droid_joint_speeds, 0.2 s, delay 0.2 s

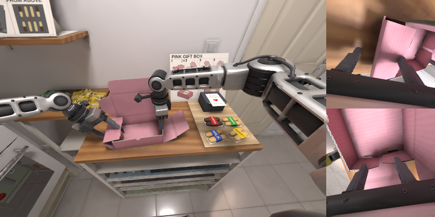R joints 91 21 -101 89 91 -79 -24, 459 -59 78, 0 0 -100, 100 2 0, 59. L joints 94 52 -113 96 118 -52 29, 456 175 61, 0 -49 -87, 0 -87 49, 83. Torso joints 445. Base. Head -10 42. Camera 120 -14 465, 73 -13 -67, -17 -98 0

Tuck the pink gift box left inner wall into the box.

[0.00, 0.00, 0.00, 0.00, 0.00, 0.00, 0.00, 0.46, 0.00, 0.03, 0.00, 0.03, -0.01, 0.04, 0.01, 0.36, 0.000, 0.000, 0.000, 0.00, 0.00, 0.00]
